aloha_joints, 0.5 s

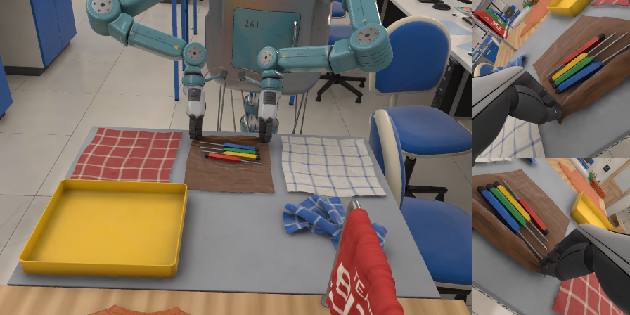R joints 73 49 -108 131 15 -74 93, 384 -160 25, -1 -1 -100, 99 13 -1, 0, tips 14 43 124, 21 51 126, 4 50 125. L joints 81 12 -117 120 29 -95 127, 365 29 26, 2 0 -100, -99 -12 -2, 0, tips 14 -39 125, 19 -51 126, 4 -48 126. Torso joints 308. Base. Camera 1446 62 685, -82 -8 -56, -13 99 5
[1.420, 0.209, -2.041, 2.096, 0.510, -1.666, 2.212, 0.00, 0.014, -0.039, 0.125, 0.019, -0.051, 0.126, 0.004, -0.048, 0.126, 1.277, 0.860, -1.891, 2.289, 0.261, -1.284, 1.624, 0.00, 0.014, 0.043, 0.124, 0.021, 0.051, 0.126, 0.004, 0.050, 0.125, 0.308, 0.000, 0.000, 0.000]

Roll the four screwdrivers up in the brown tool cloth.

[1.478, 0.277, -1.942, 2.078, 0.693, -1.562, 2.084, 0.00, 0.017, -0.062, 0.116, 0.020, -0.035, 0.119, 0.005, -0.041, 0.122, 1.397, 0.837, -1.867, 2.241, 0.519, -1.250, 1.539, 0.00, 0.018, 0.064, 0.115, 0.020, 0.036, 0.119, 0.004, 0.044, 0.122, 0.308, 0.000, 0.000, 0.000]
